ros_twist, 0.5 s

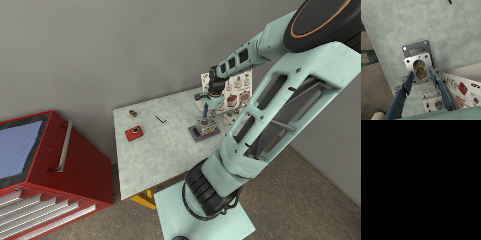R 356 -227 127, 1 0 -100, 100 0 1, 48. Base. Camera -9 105 661, 59 -25 -76, -39 -92 0

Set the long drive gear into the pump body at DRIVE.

twist: {linear: {x: 0.020, y: -0.174, z: 0.085}, angular: {x: 0.00, y: 0.00, z: 0.00}}
gripper: {position: 0.040}
cmd_vel: {linear: {x: 0.000, y: 0.000}, angular: {z: 0.000}}
